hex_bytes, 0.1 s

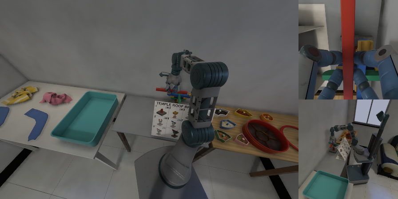R 179 546 592, -1 100 0, 82 0 57, 26, tips 0 -23 156, 22 0 156, 0 22 156, -23 0 156. Base. Head -15 48. Camera 1551, 0 74 67, 100 0 0

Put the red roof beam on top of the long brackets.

7AA8FD7C8800800800EDE800800800800800800800800800800800800800800800800800
